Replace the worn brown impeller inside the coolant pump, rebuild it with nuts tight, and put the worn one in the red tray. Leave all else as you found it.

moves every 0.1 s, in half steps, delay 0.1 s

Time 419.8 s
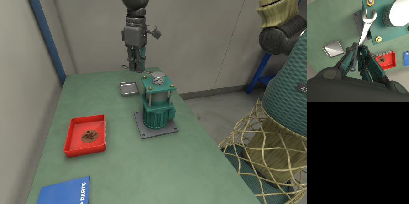C538 R488563381499600500466500406013e566430433

R502500500
R508502497
R516504497
R516502495500496500500
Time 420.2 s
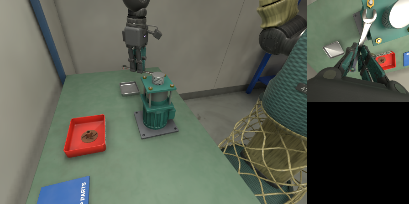C538 R489563381500600501466500406013e567429432

R513500493500494500500
R512498501500502498500
R511498509500512498500
R508498505500508500500
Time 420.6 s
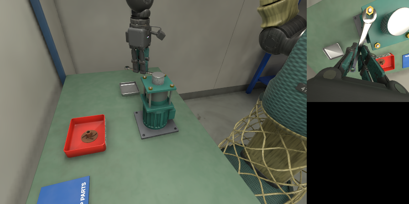C538 R492563381500600500464500407013e568428432

R506498496500496500500
hold
R502500498
hold
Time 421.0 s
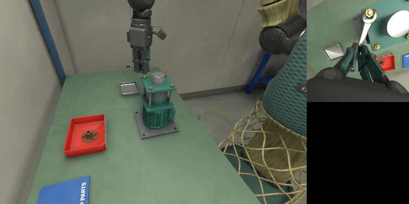C538 R492563381500600500466501406013e568428432

hold
R507498511500516500500
R514498523502532500500
R518498529502540500500
R520498528502544500500e525482482
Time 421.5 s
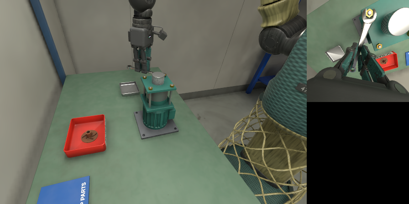C538 R494563383500600500454500411013e572426430

R525498530502546500500e527482482
R526498528502546498500
R528498526502544498500
R530498524502544498500
